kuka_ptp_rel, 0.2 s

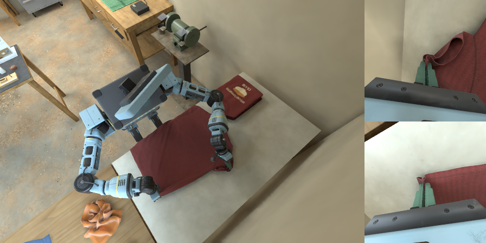R joints 118 39 -95 99 -102 79 -26, 564 -196 31, 17 -1 -99, -98 5 -17, 4. L joints 98 44 -71 90 43 -61 -41, 702 269 57, 69 -3 -73, -73 2 -69, 4. Torso joints 357. Base. Camera 812 -76 1215, -42 23 -88, 58 81 -7

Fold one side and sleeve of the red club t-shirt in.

R: PTP_REL {A1 -0.32, A2 -0.96, A3 -0.03, A4 -1.93, A5 -2.83, A6 -1.75, A7 -0.26}
R: GRIP(2.9)
L: PTP_REL {A1 -0.87, A2 -1.39, A3 0.33, A4 -2.73, A5 -3.65, A6 3.54, A7 0.96}
L: GRIP(3.6)
